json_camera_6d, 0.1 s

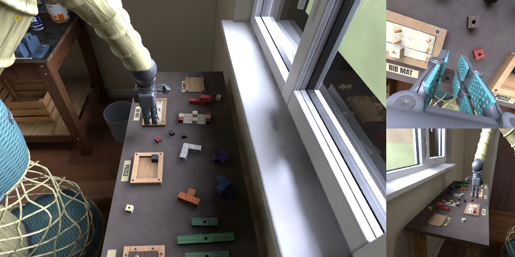R -168 -42 995, -1 68 73, 5 73 -68, 19. Base. Camera 779, 1 -68 -73
{"arm": {"position": [-0.168, -0.042, 0.995], "rotation": [0.999, -0.026, 0.044, 0.049, 0.730, -0.682], "gripper": 0.019}, "base": [0.000, 0.000, 0.000]}

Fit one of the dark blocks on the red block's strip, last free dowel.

{"arm": {"position": [-0.171, -0.065, 1.028], "rotation": [0.999, -0.020, 0.038, 0.040, 0.736, -0.676], "gripper": 0.000}, "base": [0.000, 0.000, 0.000]}
